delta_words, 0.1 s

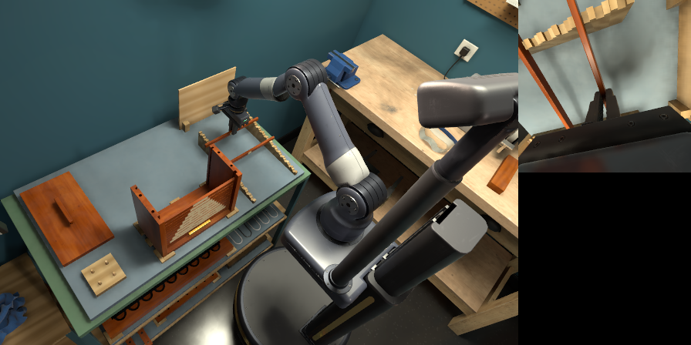R 72 1046 976, 0 100 0, -67 0 74, 8. Base. Camera 1146, 14 79 59, 99 -17 0

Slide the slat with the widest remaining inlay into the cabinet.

R up 11 tipaway 0 close 8 B500500500
